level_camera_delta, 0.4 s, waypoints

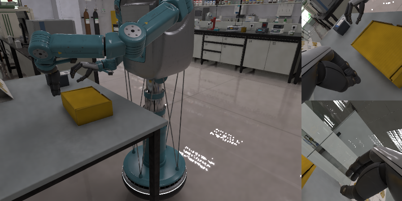R -419 329 1056, -65 66 -39, -56 -76 -34, 22, tips 15 29 124, 21 65 126, 4 65 125. L -371 285 724, 0 100 0, 47 0 -88, 0, tips 12 -50 121, 20 -45 123, 4 -51 125. Base. Camera 1247, 0 41 91, 100 1 0

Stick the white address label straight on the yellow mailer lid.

R501507538494517510502t500499500i500501500m500500499 L499500500500500500500t506480490i499514492m501510494 B500500500
